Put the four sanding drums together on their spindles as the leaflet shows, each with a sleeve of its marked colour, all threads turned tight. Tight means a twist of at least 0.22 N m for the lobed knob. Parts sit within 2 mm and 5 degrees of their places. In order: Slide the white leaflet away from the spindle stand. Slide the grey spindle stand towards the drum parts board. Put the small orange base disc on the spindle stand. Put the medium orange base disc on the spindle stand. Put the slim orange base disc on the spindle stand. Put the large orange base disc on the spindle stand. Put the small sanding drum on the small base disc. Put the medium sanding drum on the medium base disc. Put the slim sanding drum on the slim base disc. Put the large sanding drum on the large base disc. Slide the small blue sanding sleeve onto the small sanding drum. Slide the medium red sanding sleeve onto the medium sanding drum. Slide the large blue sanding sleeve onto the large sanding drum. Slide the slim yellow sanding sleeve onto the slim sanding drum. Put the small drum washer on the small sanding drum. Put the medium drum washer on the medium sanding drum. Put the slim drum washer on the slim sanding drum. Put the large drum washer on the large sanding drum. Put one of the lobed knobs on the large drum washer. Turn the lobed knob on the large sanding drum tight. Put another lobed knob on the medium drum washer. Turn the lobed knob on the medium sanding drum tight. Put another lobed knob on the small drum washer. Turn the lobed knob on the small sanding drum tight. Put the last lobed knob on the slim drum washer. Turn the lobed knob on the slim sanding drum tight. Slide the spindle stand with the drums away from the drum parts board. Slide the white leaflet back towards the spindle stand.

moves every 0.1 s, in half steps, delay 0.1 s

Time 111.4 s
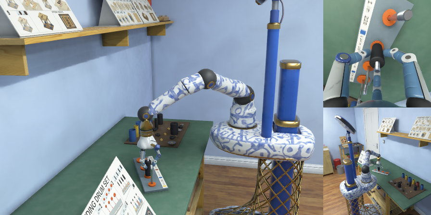C516 R482675600501600499400501490036t500473646i522513646m478513646e552574617

R500496500
R500484500
R500468500
R502456500
R502452501t500496500i503502500m497502500
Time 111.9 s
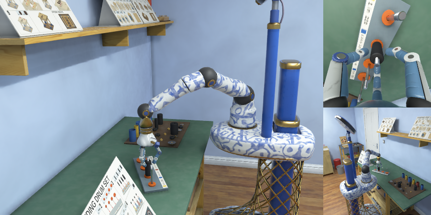C516 R482670600501600499400501491044t500470646i526515647m474515646e552572617

R501458512t500493500i506503500m494503500e511478503
R501466529i506503500
R502472551
R504476575
R504478592m499501501
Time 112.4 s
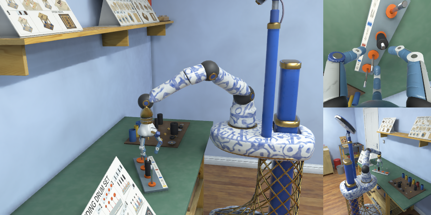C516 R482661606501600499400501490057t500463646i532518647m469518646e555565620

R505478604502500501500
R506482608e504466534
R506484608504500501500
R506486608504500501500
R506488610504500501500
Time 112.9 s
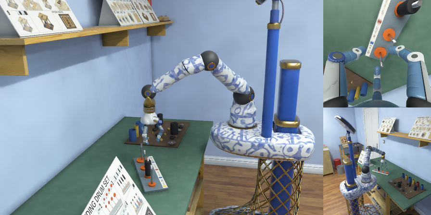C516 R484655635500600500400500490058t500463646i532518647m468519647e556555630

R506490610505500503500
R504490608505500503500
R506490608e492488537
R506492610505500503500
R506492610
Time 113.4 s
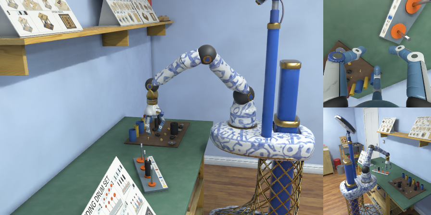C516 R485653665498600503401498490058t500463646i532518647m468519647e555549641

R506492610505500503500
R504494610
R506496608505500503500
R506496608505500503500e486502543
R506496608505500503500e484506543
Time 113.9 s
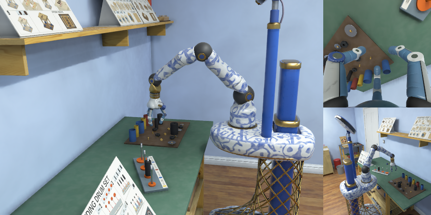C516 R487651691495600506401496490058t500463646i532518647m468519647e552547654

R506496610505500503500e485508549
R506498610503502503500e484510553
R506500610503502505500e484512553
R506500608505500505500
R506500608
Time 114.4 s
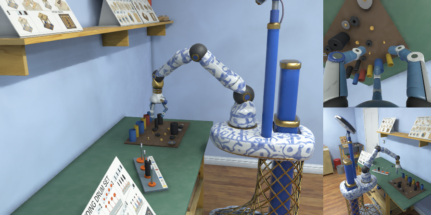C516 R488651723492599509401493490058t500463646i532518647m468519647e548550668

R504502608505500503500
R504502610
R506504610505500505500
R506506608
R506506608503500505500e491538566
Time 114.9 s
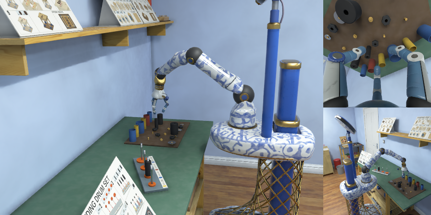C516 R490652752490599512401491489058t500463646i532518647m468519647e544556685

R506508608503500503500
R506512608505500503500
R506516608
R505520604503500503500
R504526592
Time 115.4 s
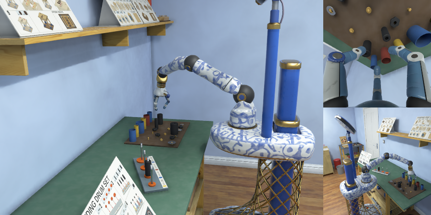C516 R491655781488598513401490489058t500463646i532518647m468519647e543569705

R502528576
R502530551
R501528529
R498518511
hold
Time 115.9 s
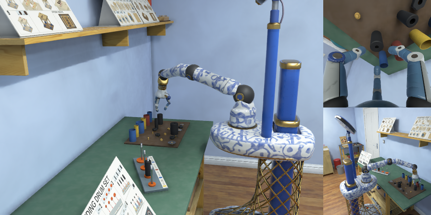C516 R492663795487598514401489489058t500463646i532518647m468519647e546585721

hold
hold
hold
R500510498
R500522498
